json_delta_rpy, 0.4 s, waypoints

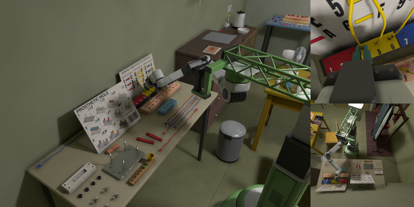R 1039 93 82, 62 3 -79, 6 -100 1, 11. Base. Camera -275 1103 1086, 63 -53 -57, -65 -76 -1

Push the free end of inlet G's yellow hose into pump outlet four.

{"arm": {"position": {"x": -0.3, "y": -0.2, "z": -13.2}, "rotation": {"roll": 0.3, "pitch": 0.4, "yaw": 0.0}, "grip": 0.00}}
